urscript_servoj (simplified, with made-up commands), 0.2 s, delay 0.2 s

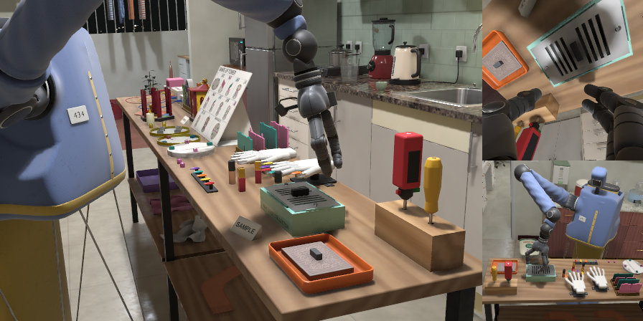R joints 126 23 -121 104 -70 12 75, 814 -112 987, 26 -11 -96, -2 99 -12, 75, tips 0 -50 176, 15 48 178, -15 48 178. Torso joints 553. Base. Camera 950 -1260 1300, -27 93 -25, 96 27 -4
servoj([2.2066, 0.4012, -2.1159, 1.8222, -1.2210, 0.2136, 1.3083])
rq_move(129)
set_thumb([0.000, -0.050, 0.176])
set_index([0.015, 0.048, 0.178])
set_middle([-0.015, 0.048, 0.178])
set_torso([0.553])
set_base([0.000, 0.000, 0.0000])

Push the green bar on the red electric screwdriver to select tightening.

servoj([2.1881, 0.3329, -2.1312, 1.7728, -1.2901, 0.1035, 1.5708])
rq_move(127)
set_thumb([0.000, -0.050, 0.177])
set_index([0.015, 0.049, 0.178])
set_base([0.000, 0.000, 0.0002])
